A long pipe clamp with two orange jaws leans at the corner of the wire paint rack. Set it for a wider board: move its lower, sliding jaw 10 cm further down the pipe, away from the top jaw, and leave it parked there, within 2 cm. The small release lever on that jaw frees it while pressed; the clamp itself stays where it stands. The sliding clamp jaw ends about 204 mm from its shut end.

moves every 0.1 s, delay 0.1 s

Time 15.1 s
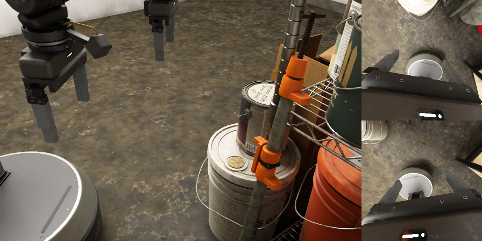C535 R452577368500600500483500401110e434491313 L489583452500600500483500402110e418541481

hold
R500501500 L500501500
R500504500e500504500 L500504500e500504500
R500508500e500509500 L500508500e500509500
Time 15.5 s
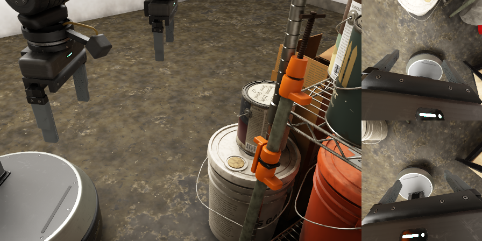C535 R452577368500600500483500401110e434491313 L489583452500600500483500402110e418541481

R500513500e500513500 L500512500e500514500
R500516500e500517500 L500516500e500517500
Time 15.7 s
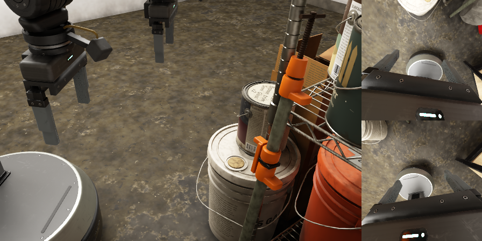C535 R452578368500600500483500401110e434492313 L489585452500600500483500402110e418542481

R500520500e500520500 L500521500e500520500
R500524500e499523500 L500524500e500522500
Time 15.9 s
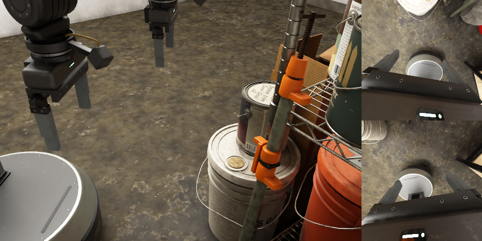C535 R452582368500600500483500401110e434495313 L489588452500600500483500402110e418545481

R500528500e499526501 L500528500e499523500
R500527500e499525500 L500526500e499523500
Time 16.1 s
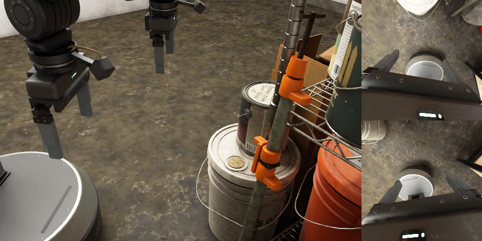C535 R452585368500600500483500401110e433500314 L489591452500600500483500402110e418550481

R500524500e500523500 L500524500e500523500
R500522500e500522500 L500522500e500522500
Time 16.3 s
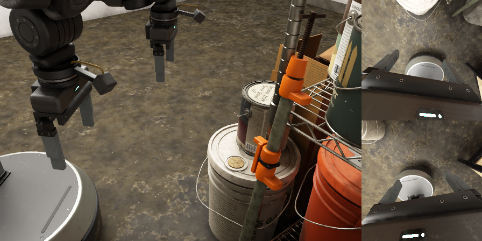C535 R452592368500600500483500401110e433505314 L489599452500600500483500402110e418555481

R499521500e500522500 L500521500e500522500
R500522500e500522500 L500522500e500522500
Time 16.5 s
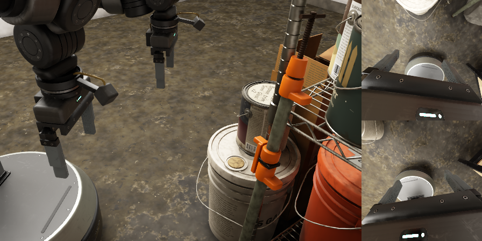C535 R452597368500600500483500401110e433510314 L489603452500600500483500402110e418559481

R500522500e500522500 L500522500e500522500
R500522500e500522500 L500522500e500522500
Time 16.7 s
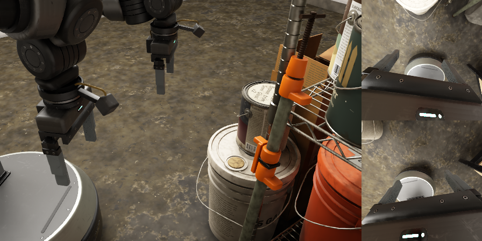C535 R452600368500600500483500401110e433514314 L489606452500600500483500402110e418563481

R500520500e500521500 L500520500e500522500
R500521500e500522500 L500522500e500522500
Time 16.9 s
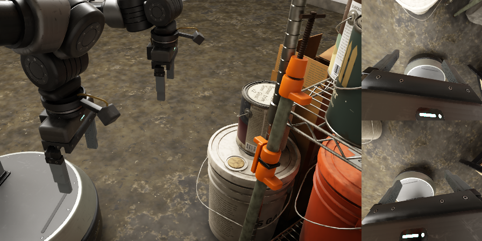C535 R452606368500600500483500401110e433519314 L489612452500600500483500402110e418568481

R500522500e500522500 L500522500e500522500
R500522500e500522500 L499522500e500523500
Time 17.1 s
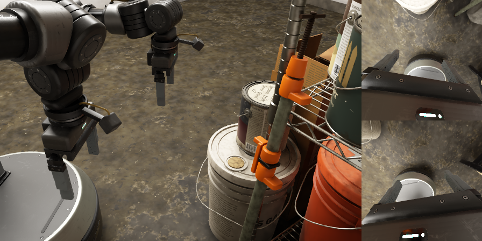C535 R452610368500600500483500401110e433523314 L489616452500600500483500402110e418572481

R500522500e500523500 L499522500e500523500
R500522500e500523500 L500522500e500523500
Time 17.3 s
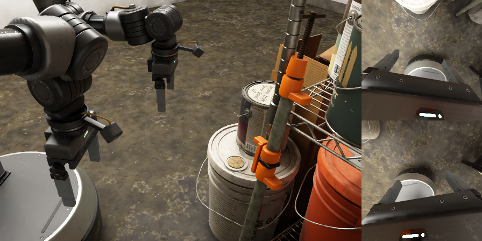C535 R452615367500600500483500401110e433528314 L489621452500600500483500402110e418577481

R499523500e500523500 L500523500e500523500
R500524500e500523500 L500523500e500523500
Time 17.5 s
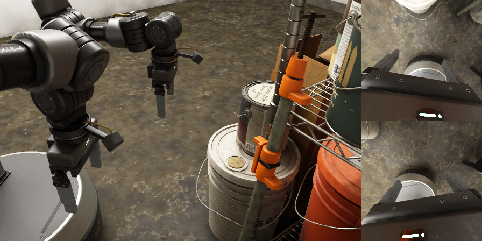C535 R452619368500600500483500401110e433532314 L489625452500600500483500402110e418581481

R500522500e500523500 L500522500e500523500
R500522500e500523500 L500522500e500523500
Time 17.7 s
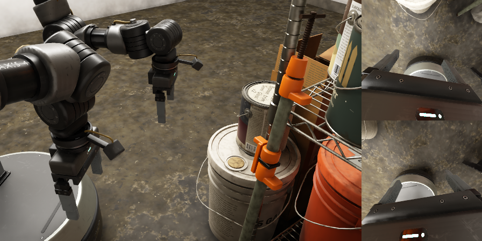C535 R452624367500600500483500401110e433537314 L489630452500600500483500402110e418586481

R500522501e500523500 L500523500e500523500
R500523500e500523500 L500523500e500523500
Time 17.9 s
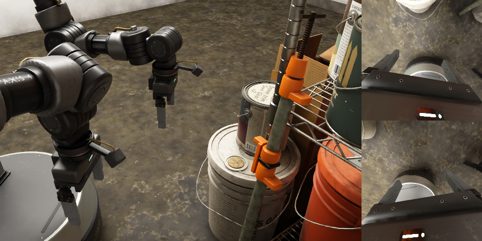C535 R452627367500600500483500401110e433542314 L489633452500600500483500402110e418591481

R500523500e500523500 L500523500e500523500
R500522500e500522500 L500522500e500523500
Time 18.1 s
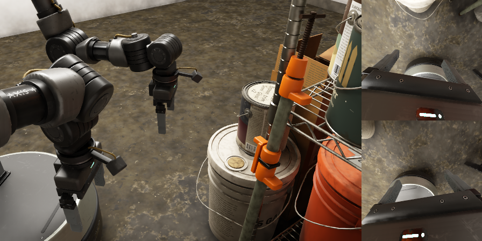C535 R452633368500600500483500401110e433546314 L489639452500600500483500402110e418595481

R500522500e500522500 L500522500e500522500
R500522500e500522500 L500521500e500522500
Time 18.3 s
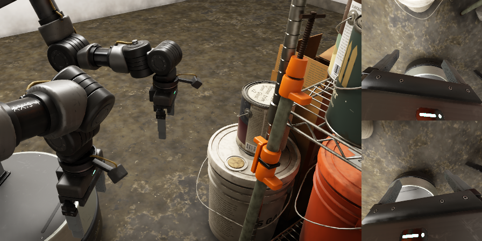C535 R452638368500600500483500401110e433551314 L489644452500600500483500402110e418600481

R500522500e500522500 L500522500e500522500
R500522500e500522500 L500522500e500522500
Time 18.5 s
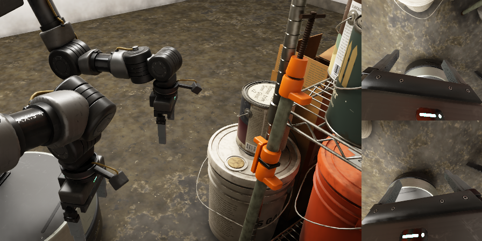C535 R452642368500600500483500401110e433555314 L489648452500600500483500402110e418604481

R500521500e500522500 L500522500e500522500
R500520500e501521500 L500520500e500522500
